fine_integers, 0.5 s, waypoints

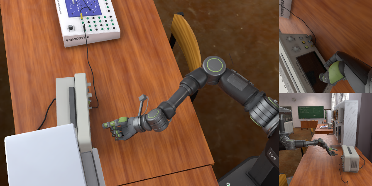R 555 -492 100, 88 -48 1, -14 -28 -95, 15, tips 16 29 113, 18 72 113, 6 50 71, -12 46 64, -26 44 58. Camera 975 199 1575, -35 -42 -84, -81 59 4
55549,-49177,9985,-12137,14623,-17873,1535,1598,2933,11314,1795,7157,11322,638,5019,7080,-1215,4597,6365,-2578,4367,5802

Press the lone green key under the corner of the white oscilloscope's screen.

61501,-43829,8457,-10100,15499,-16321,1477,1636,2926,11302,1801,7236,11283,639,4970,7036,-1214,4598,6377,-2569,4372,5778
